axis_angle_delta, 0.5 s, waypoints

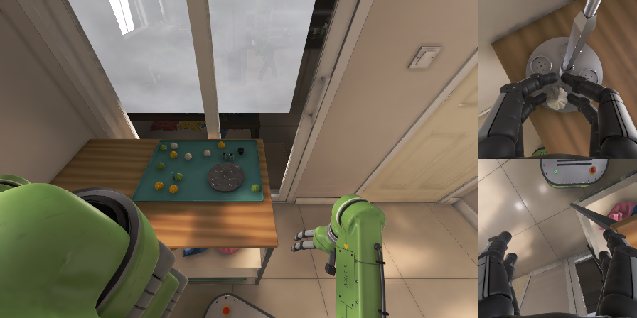R 369 -120 60, 0 0 -100, 0 100 0, 126, tips 18 -74 147, 18 74 147, -18 74 147, -18 -74 147. L 93 787 91, 6 54 -84, 99 -11 -1, 3, tips 18 12 143, 18 -7 141, -18 -22 146, -18 22 146. Base. Head 25 46. Camera 104 36 668, 63 29 -72, 42 -91 0

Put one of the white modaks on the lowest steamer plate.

right position: 0.0 0.0 0.0; rotation: 0.76 0.66 0.01 0.1
left position: 0.2 0.0 -0.1; gripper: 0.3; middle: 0.0 1.6 -0.6; ring: 0.0 -1.6 -0.5
base: 0.0 0.0 0.0
head: -0.1 0.0
